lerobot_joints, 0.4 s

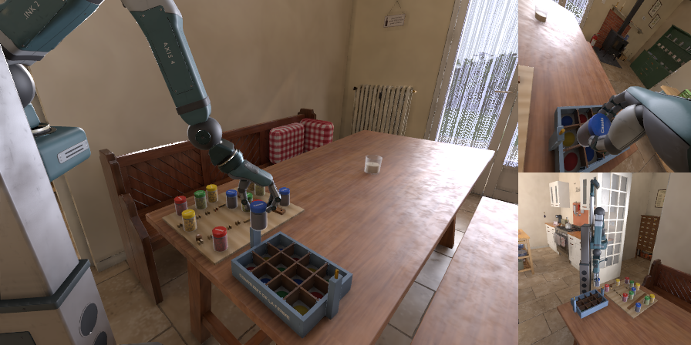R joints 90 45 119 -21 9, 78 -515 955, 10 -1 -100, -13 -99 0, 39, tips 16 19 124, 24 73 125, 6 74 125. Torso joints 793. Base. Camera -525 -482 1303, 92 -6 -39, -7 -100 -2
{"j1.pos": 90.3, "j2.pos": 44.7, "j3.pos": 119.5, "j4.pos": -21.5, "j5.pos": 9.4, "grip.pos": 41, "thumb_x.pos": 15.7, "thumb_y.pos": 19.1, "thumb_z.pos": 124.1, "index_x.pos": 24.0, "index_y.pos": 73.3, "index_z.pos": 125.5, "middle_x.pos": 5.9, "middle_y.pos": 73.6, "middle_z.pos": 125.4, "t1.pos": 793.3, "forward.pos": 0.0, "left.pos": 0.0, "turn_left.pos": 0.0}

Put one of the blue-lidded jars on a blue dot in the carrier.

{"j1.pos": 97.8, "j2.pos": 51.8, "j3.pos": 114.8, "j4.pos": -24.3, "j5.pos": 9.3, "grip.pos": 26, "thumb_x.pos": 17.1, "thumb_y.pos": 32.3, "thumb_z.pos": 122.0, "index_x.pos": 22.8, "index_y.pos": 66.5, "index_z.pos": 124.1, "middle_x.pos": 5.7, "middle_y.pos": 67.1, "middle_z.pos": 123.6, "t1.pos": 793.3, "forward.pos": -0.3, "left.pos": 0.0, "turn_left.pos": 0.0}
